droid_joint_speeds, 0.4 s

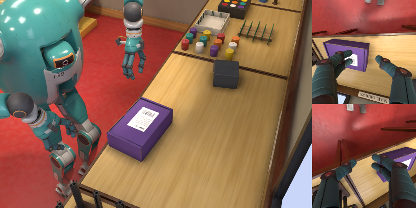R joints 62 93 -49 123 104 -63 -47, 403 -255 124, 11 37 -92, -5 93 37, 35, tips 0 -27 146, 12 26 147, -12 26 147. L joints 154 59 -139 124 -57 33 155, 419 120 182, 16 -22 -96, -6 97 -23, 54, tips 0 36 146, 12 -35 147, -12 -35 147. Torso joints 458. Base. Camera 1057 -641 933, -42 60 -68, 82 57 -1

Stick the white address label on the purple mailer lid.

done
